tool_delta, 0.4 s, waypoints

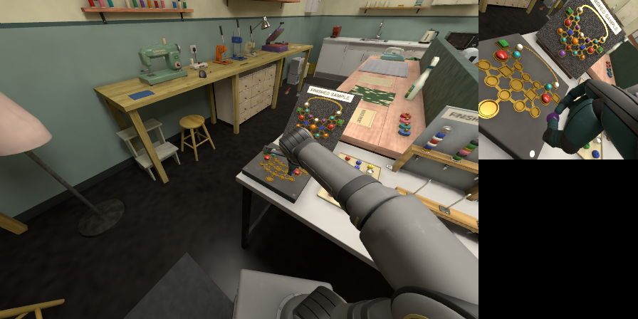R 190 411 387, 0 100 0, 65 0 76, 5, tips 15 26 91, 15 49 93, 5 38 52. Base. Head 8 42. Camera 528, 0 68 74, 100 0 0

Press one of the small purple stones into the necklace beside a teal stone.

R520519510500500496495t501510496i502490495m500500501 B500500500
